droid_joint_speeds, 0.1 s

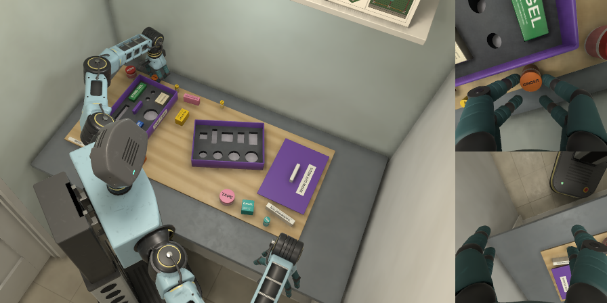R joints 80 93 -70 126 -84 98 109, 352 -369 219, 0 0 -100, -25 97 0, 112, tips 19 -66 131, 19 66 131, -19 66 131, -19 -66 131. L joints 59 75 -72 55 -89 75 82, 421 629 49, 0 0 -100, -24 97 0, 28, tips 18 21 131, 19 -22 131, -19 -21 131, -19 21 131. Torso joints 700. Base. Camera -2 -600 1555, 28 43 -86, 87 -50 3

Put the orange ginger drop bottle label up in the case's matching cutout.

[0.00, 0.00, 0.00, 0.00, 0.00, 0.00, 0.00, 0.00, 0.000, 0.000, 0.000, 0.000, 0.000, 0.000, 0.000, 0.000, 0.000, 0.000, 0.000, 0.000, 0.02, 0.03, 0.01, 0.06, -0.01, 0.02, 0.04, 0.90, 0.000, 0.020, 0.009, 0.000, -0.039, 0.008, 0.000, -0.037, 0.018, 0.000, 0.038, 0.017, 0.000, 0.000, 0.000, 0.00]
